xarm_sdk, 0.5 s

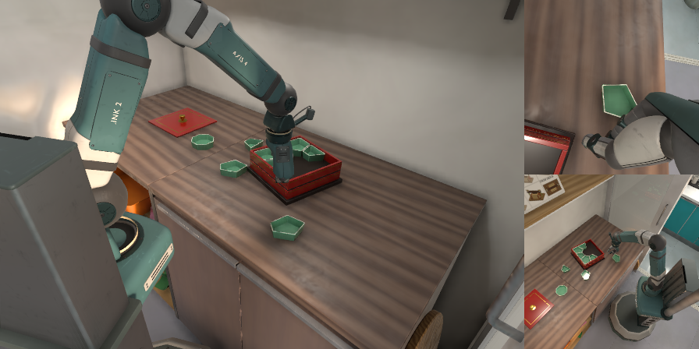R 420 -276 128, 55 24 -80, -73 -32 -60, 0, tips 41 45 121, 19 50 123, 5 40 64. Base. Camera -333 -409 640, 81 20 -56, 25 -97 1
arm.set_servo_cartesian([419.8, -275.9, 127.6, -143.0, -0.1, -66.7])
arm.set_gripper_position(0)
arm.move_thumb(40.8, 44.9, 120.8)
arm.move_index(19.5, 50.0, 122.7)
arm.move_middle(5.4, 39.8, 64.2)
base.move(0.0, 0.0, 0.0)

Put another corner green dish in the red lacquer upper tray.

arm.set_servo_cartesian([322.1, -262.2, 73.8, -143.0, -0.2, -75.7])
arm.move_thumb(41.3, 44.6, 120.9)
arm.move_middle(5.4, 39.9, 64.2)
